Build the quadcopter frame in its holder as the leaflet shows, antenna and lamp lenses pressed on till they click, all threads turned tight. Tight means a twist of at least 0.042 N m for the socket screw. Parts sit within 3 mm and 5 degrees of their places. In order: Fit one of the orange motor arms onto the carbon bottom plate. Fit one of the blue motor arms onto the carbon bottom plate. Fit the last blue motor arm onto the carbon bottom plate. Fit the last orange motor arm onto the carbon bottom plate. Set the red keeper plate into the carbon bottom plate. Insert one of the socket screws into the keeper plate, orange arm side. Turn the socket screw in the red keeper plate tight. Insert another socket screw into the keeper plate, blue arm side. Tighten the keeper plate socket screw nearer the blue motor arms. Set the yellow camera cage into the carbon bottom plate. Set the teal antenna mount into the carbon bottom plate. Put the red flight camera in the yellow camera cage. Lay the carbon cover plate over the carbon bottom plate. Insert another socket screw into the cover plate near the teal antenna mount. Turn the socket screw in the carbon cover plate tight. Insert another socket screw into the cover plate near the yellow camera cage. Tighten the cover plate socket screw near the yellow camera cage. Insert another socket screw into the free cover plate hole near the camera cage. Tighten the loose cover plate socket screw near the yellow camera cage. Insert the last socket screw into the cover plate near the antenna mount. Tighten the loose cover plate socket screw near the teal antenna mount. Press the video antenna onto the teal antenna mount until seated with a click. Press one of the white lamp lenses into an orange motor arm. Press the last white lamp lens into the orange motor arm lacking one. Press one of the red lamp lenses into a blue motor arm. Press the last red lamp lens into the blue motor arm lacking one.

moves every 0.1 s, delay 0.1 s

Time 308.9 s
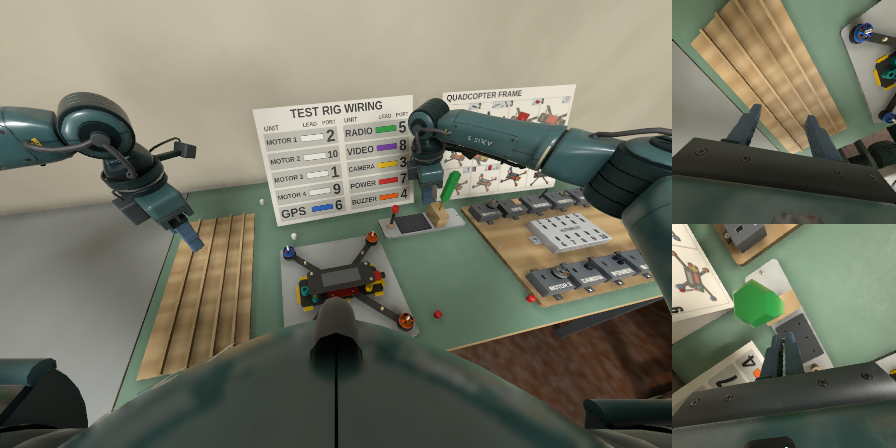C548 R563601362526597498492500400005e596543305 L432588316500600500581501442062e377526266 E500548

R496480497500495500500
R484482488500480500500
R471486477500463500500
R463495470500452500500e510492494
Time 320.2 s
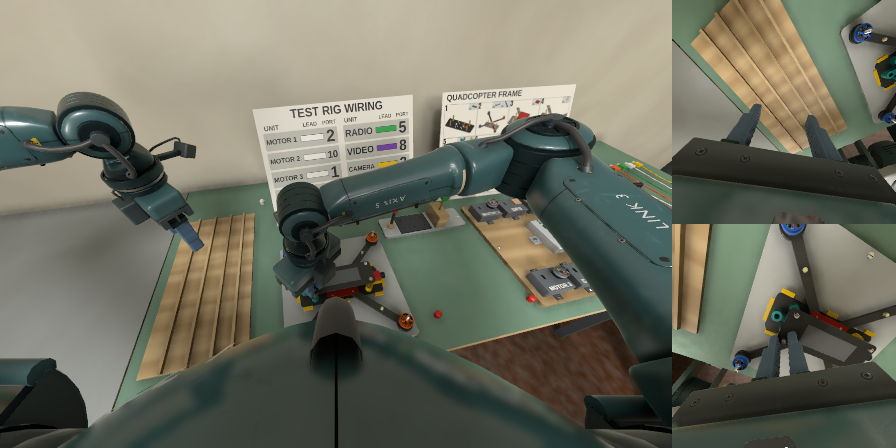C548 R493608302500600501555500584012e566541313 L432588316500600500581501442062e377526266 E500548

R500500500500487500500
R500500500500532500500
R500500501500557500500
R500500501500563500500
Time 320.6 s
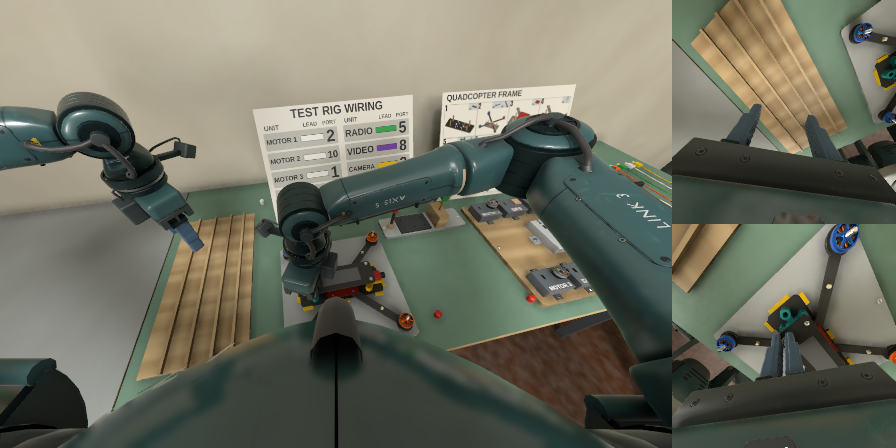C548 R493608302500600500535500594005e566541313 L432588317500600500581501442062e377526266 E500548

R500500500500564500500e500501500
R500500500500563500500
R500500500499562500500
R500500500499564500500
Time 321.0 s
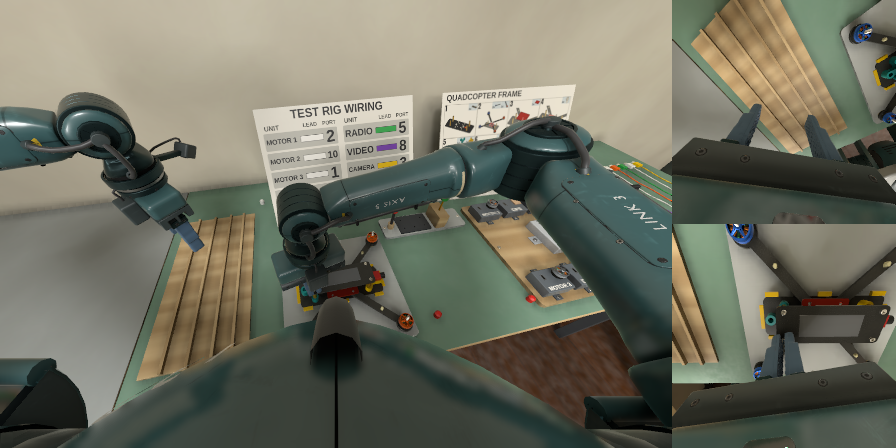C548 R493608302500600501595500532005e566542313 L432588317500600500581501442062e377526266 E500548

R500500500500564500500
R500500500500563500500
R500500500500563500500e501501500
R499500500500563500500
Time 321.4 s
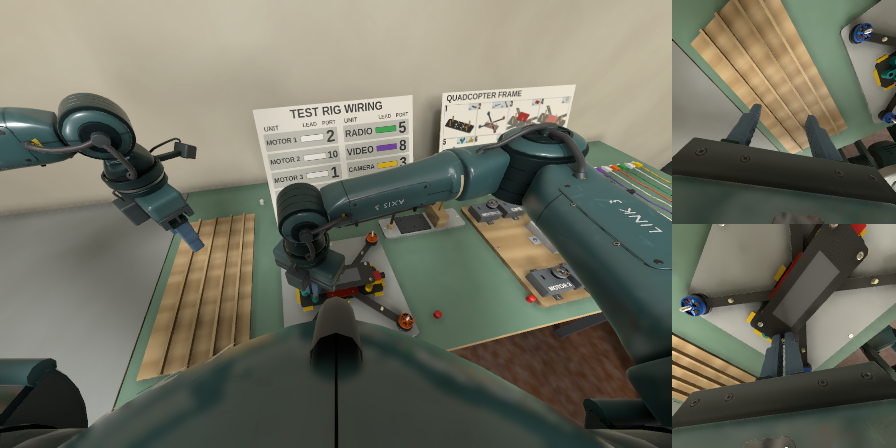C548 R493608302500600500584500445005e566544313 L432588316500600500581501442062e377526266 E500548

R499500500500563500500
R499500501500563500500
R499500501500563501500
R499500501500563501500
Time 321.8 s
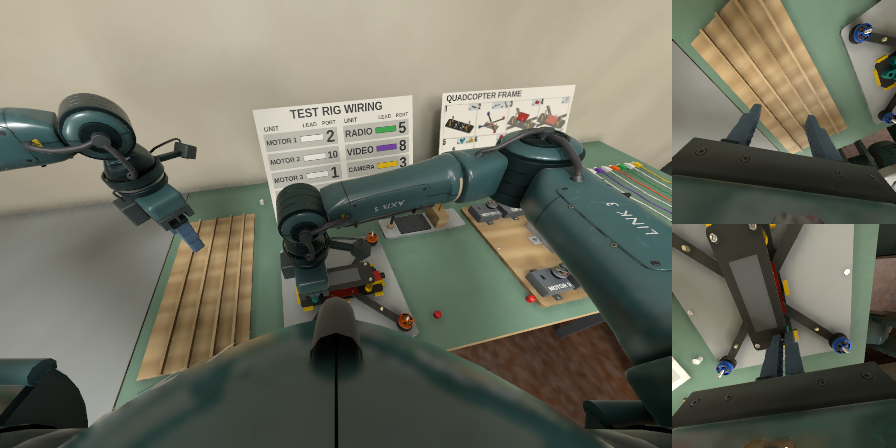C548 R493609301500600500510500400005e566545313 L432588316500600500581501442062e377526266 E500548

R499500501500563500500
R499500501500564500500
R499500501500564500500e500501500
R499499501500564500500
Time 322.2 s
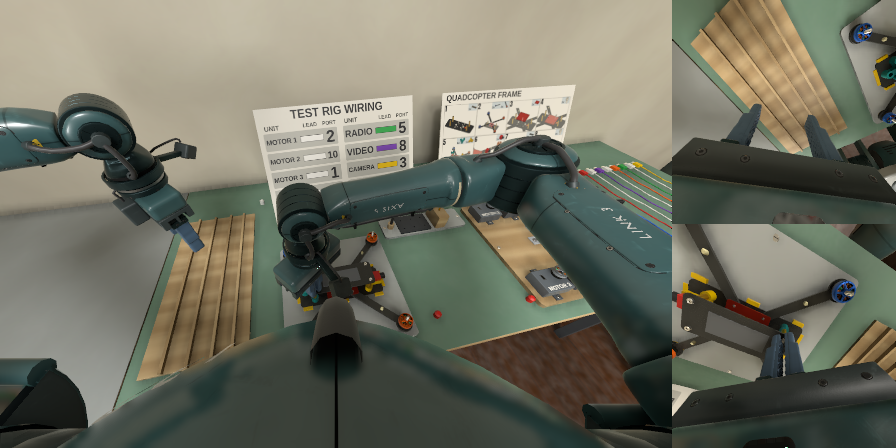C548 R493609301500600500429500430005e566548313 L432588316500600500581501442062e377526266 E500548

R499499501500562500500
R500499501501563500500
R500499501501563500500
R500499501500563500500
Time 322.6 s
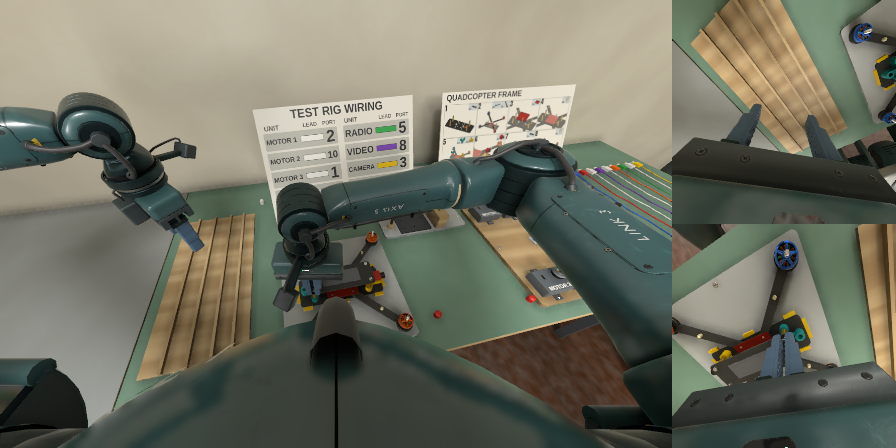C548 R493608301500600500401500512005e566549313 L432588316500600500581501442062e377526266 E500548

R500500501500563500500
R500500501500560500500
R500499501500538500500
R500499501500516500500
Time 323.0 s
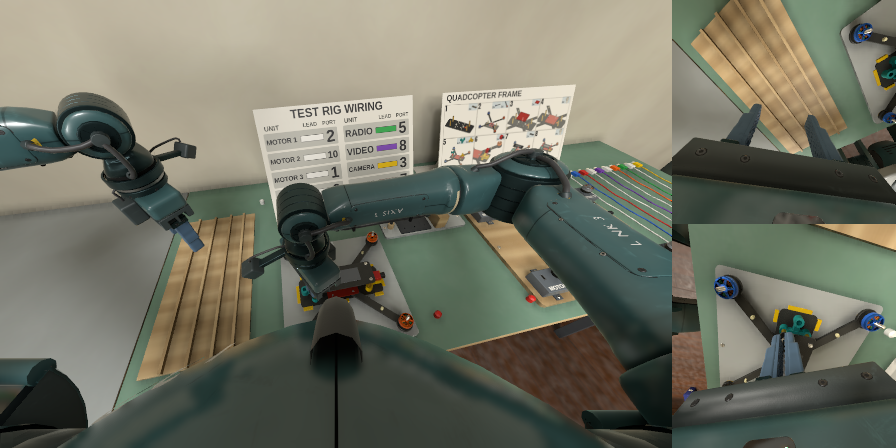C548 R493608301500600500446500584005e567553312 L432588317500600500581501442062e377526266 E500548

hold
hold
R500500501500474500510
R500500501501449500507
